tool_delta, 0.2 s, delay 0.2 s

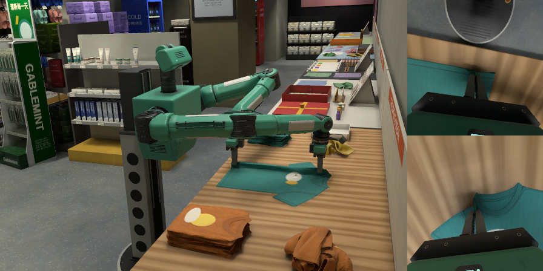R 471 694 1652, 1 100 -1, -36 -1 -93, 5. L 112 694 1787, 0 100 1, 35 -1 94, 3. Base. Camera 727, -1 30 95, 100 5 0

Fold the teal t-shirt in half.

R502530458500500500501 L500470457500500501497 B500500500
